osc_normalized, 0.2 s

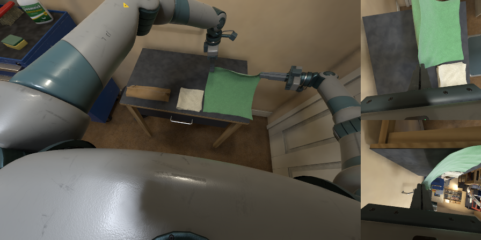R 717 -365 896, 30 90 -31, -95 31 0, 2. L 722 -84 895, 0 -17 -99, -100 0 0, 2. Base. Camera 117 6 1472, 41 7 -91, 15 -99 0

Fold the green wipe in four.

[-0.031, 0.000, 0.012, 0.021, -0.019, 0.012, 1.00, -0.038, 0.003, 0.010, -0.009, -0.026, 0.001, 1.00, 0.000, 0.000, 0.000]
